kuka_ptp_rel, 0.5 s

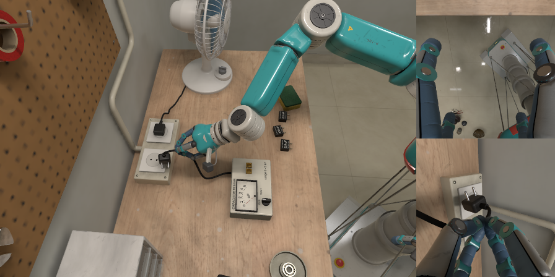R joints 95 84 -112 90 -134 52 -38, 581 -612 166, 59 -56 -58, -20 -80 56, 0, tips 0 -9 124, 5 0 125, 0 5 125, -9 0 124. L joints 110 20 -72 74 -72 96 -11, 416 -49 258, 0 0 -100, 0 -100 0, 126, tips 0 73 123, 73 0 123, 0 -73 123, -73 0 123. Torso joints 467. Camera 753 -241 814, -32 -45 -83, -77 64 -4

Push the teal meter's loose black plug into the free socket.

R: PTP_REL {A1 0.33, A2 4.15, A3 -3.28, A4 4.06, A5 1.40, A6 14.54, A7 12.79}
R: GRIP(0.0)
